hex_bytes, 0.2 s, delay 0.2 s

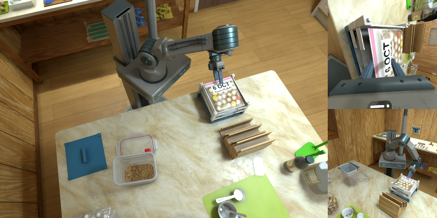R 306 1042 685, 22 70 -68, 21 -72 -66, 50. Base. Camera 1196, -2 90 43, 100 2 0

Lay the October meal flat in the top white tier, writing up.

8017A87DD8008008008BD800800800
